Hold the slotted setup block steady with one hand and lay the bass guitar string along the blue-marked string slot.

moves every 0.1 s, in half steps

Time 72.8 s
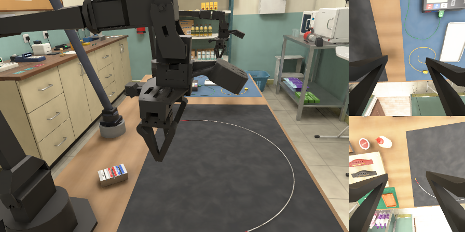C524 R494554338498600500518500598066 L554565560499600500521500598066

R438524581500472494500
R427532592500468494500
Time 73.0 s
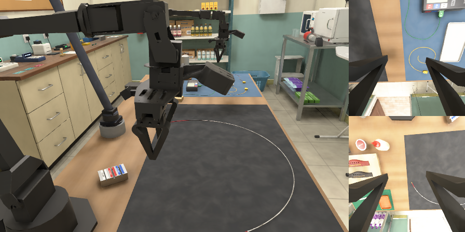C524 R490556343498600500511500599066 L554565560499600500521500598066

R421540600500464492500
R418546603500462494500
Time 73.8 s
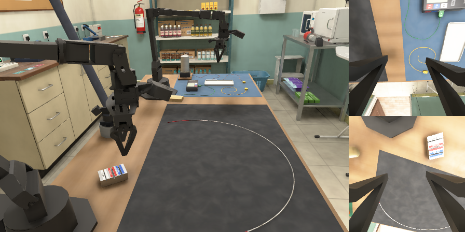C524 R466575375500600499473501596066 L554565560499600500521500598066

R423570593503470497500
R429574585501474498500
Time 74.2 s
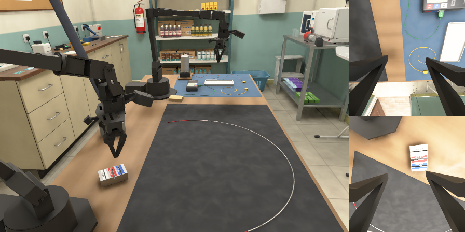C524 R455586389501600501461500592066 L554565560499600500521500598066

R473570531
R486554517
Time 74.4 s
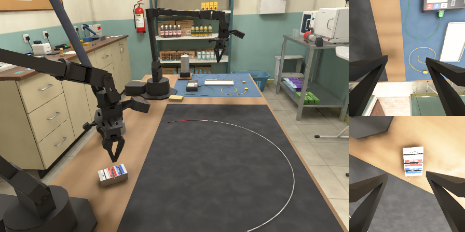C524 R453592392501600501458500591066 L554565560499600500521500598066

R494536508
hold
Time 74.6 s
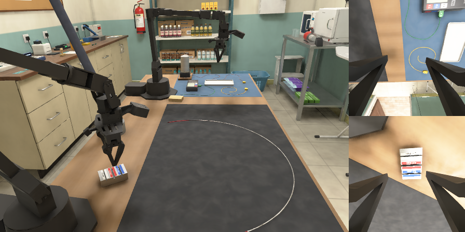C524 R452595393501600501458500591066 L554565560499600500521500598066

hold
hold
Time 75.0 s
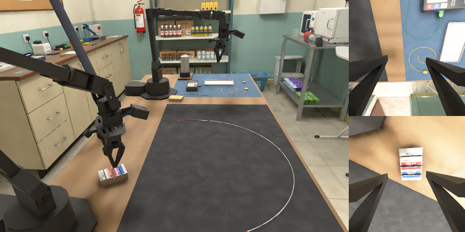C524 R452596393501600501458500591066 L554565560499600500521500598066

R489526505502502499500
R483542507
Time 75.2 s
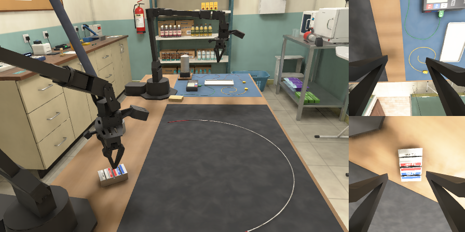C524 R451598393501600501458500591066 L554565560499600500521500598066

R479556508
R481560506
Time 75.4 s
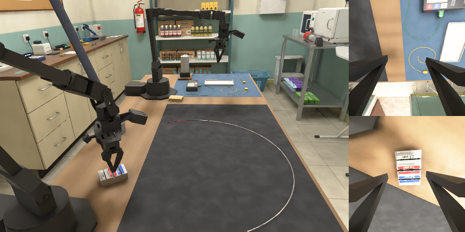C524 R450601394501600501459499591066 L554565560499600500521500598066

R486558502
R490548501
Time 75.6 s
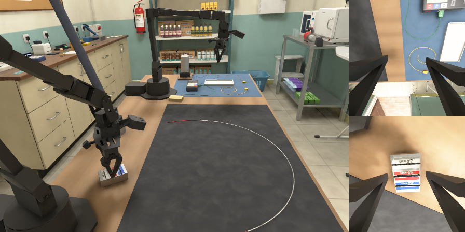C524 R449606394501600501459499591066 L554565560499600500521500598066

R494538500
hold
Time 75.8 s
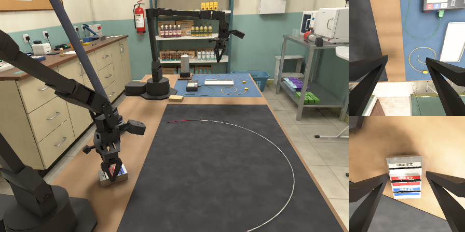C524 R448609394501600501459499591066 L554565560499600500521500598066

hold
hold
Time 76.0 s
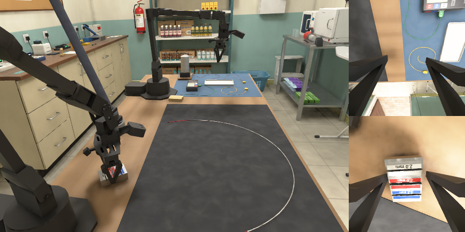C524 R448610394501600501458499591066 L554565560499600500521500598066

hold
R500504500500500500460
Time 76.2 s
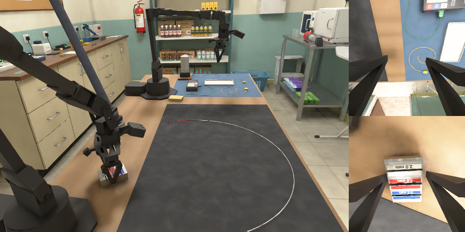C524 R448610394501600501458499591066 L554565560499600500521500598066

R500504500500500500460
R500502500500500500460
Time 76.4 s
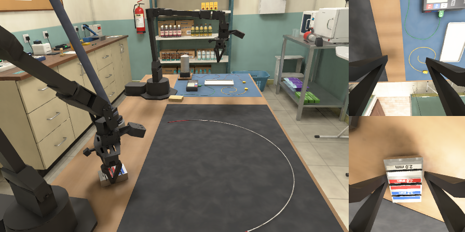C524 R448611394501600501458499591055 L554565560499600500521500598066

R499502498500500500460
R498500501501500502490
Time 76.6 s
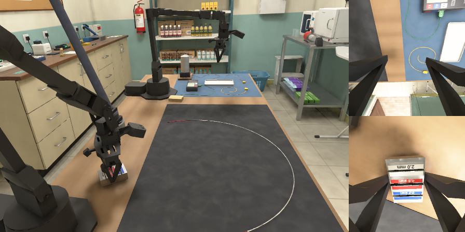C524 R448611394501600501458500591050 L554565560499600500521500598066

R498500501501500502490
R498500501501500502490
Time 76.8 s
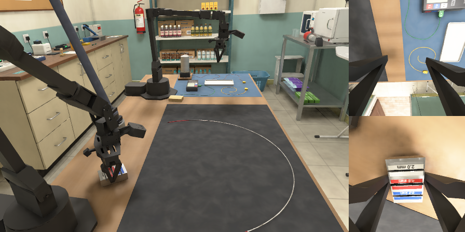C524 R448611394501600501458499591050 L554565560499600500521500598066

hold
hold
R498500501500500500500
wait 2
R498488501
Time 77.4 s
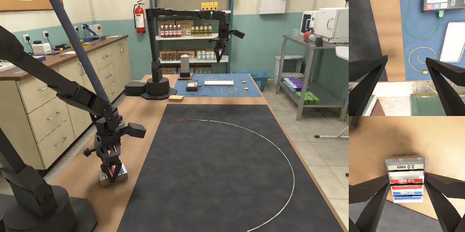C524 R448611394501600501458499591050 L554565560499600500521500598066

R502476499500502500500
R515456502500510500500
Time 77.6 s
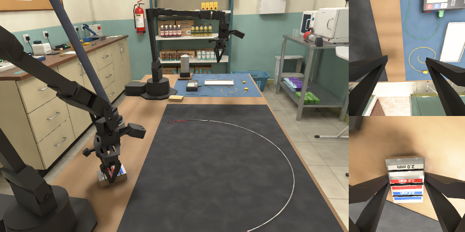C524 R448610393500600499459501591050 L554565560499600500521500598066

R536436508504522499500
R569428515507540496500
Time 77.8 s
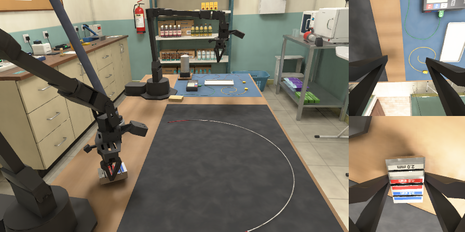C524 R449608392499600498462502592050 L554565560499600500521500598066

R595434518507556496500
R617450516507568496500
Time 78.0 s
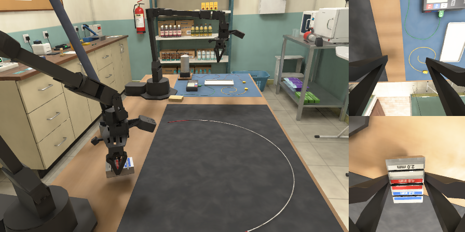C524 R457602393500600499479501598050 L554565560499600500521500598066

R627466515505576496500
R631480514503580497500
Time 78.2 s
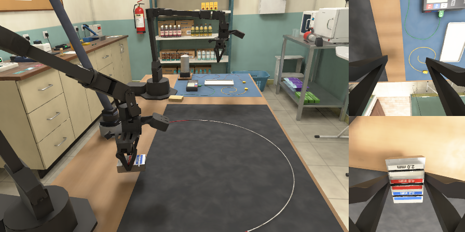C524 R466601394500600500500500600050 L554565560499600500521500598066

R631486514501580498500
R631488512501580498500
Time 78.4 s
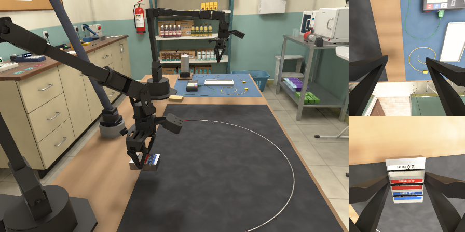C524 R476601395500600500522500597050 L554565560499600500521500598066

R632490510501578498500
R634490509501578498500
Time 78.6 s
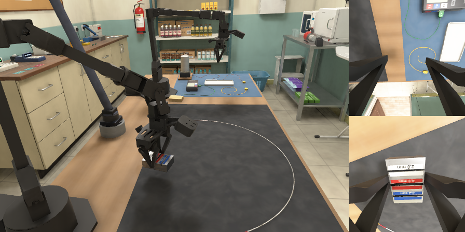C524 R485601395499600499543501590050 L554565560499600500521500598066

R633490507501578498500
R635488505501578498500
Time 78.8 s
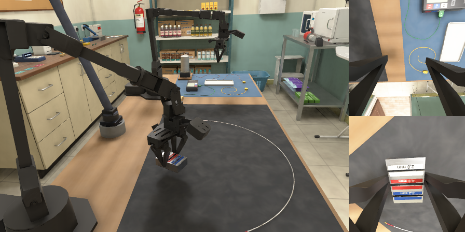C524 R492601395499600499557501582050 L554565560499600500521500598066

R634486503501578498500
R634484503503578497500
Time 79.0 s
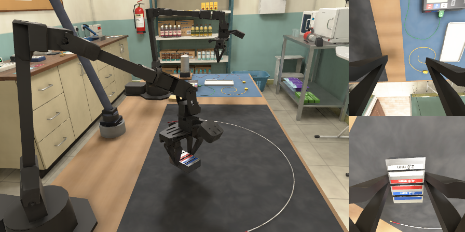C524 R504601395498600499577502564050 L554565560499600500521500598066

R633484505503576497500
R621490507503570497500
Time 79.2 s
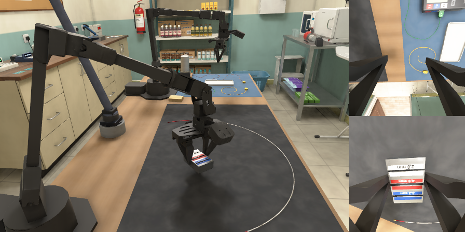C524 R514601395498600500589502546050 L554565560499600500521500598066

R602498508503558497500
R575512507503540495500
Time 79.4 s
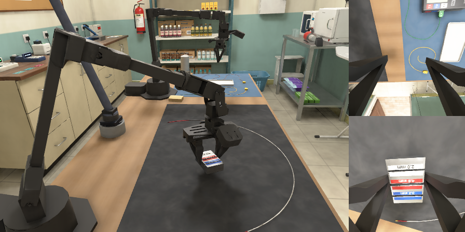C524 R520602395498600500594502534050 L554565560499600500521500598066

R552522506503524495500
R533526505503512495500
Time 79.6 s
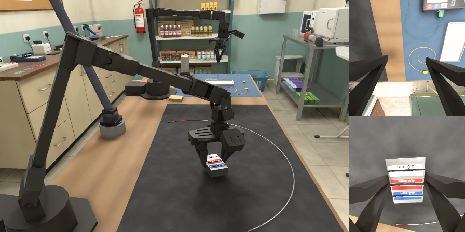C524 R524606395497600500597503525050 L554565560499600500521500598066

R524522505
R519512507
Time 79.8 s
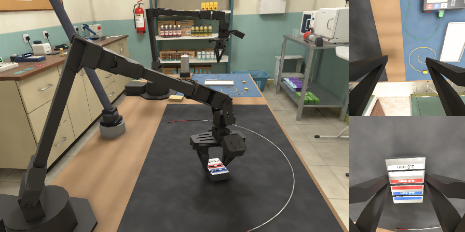C524 R524609395497600499597503524050 L554565560499600500521500598066

R515504508
hold
hold
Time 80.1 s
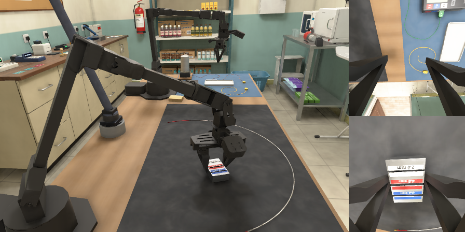C524 R525610395497600500597503524050 L554565560499600500521500598066

R512498507503502495516 L501490496
R512496507 L500490485498504494500
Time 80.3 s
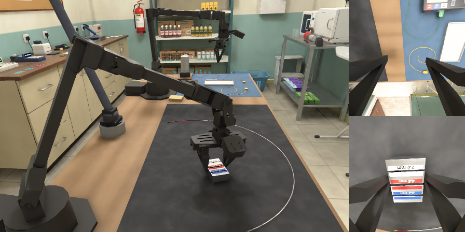C524 R525610395498600500597502524055 L554565560499600500521500598066

R510490505503500495500 L495492460497510488500
R510480505 L490496430496516485500
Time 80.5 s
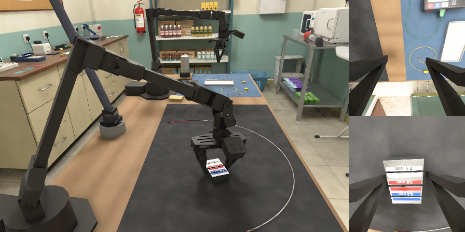C524 R525611396498600500597502523066 L554565558500600500522500598066

R509462504 L482496395493524477500
R509440504 L477494369490530472500
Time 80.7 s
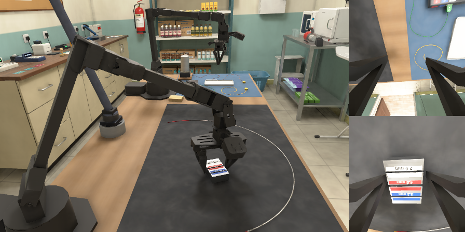C524 R525610396497600500597503523066 L553567551503600499527500596066

R515412500503492495500 L472492354489534468500
R524390495502480493500 L468494347487536468500
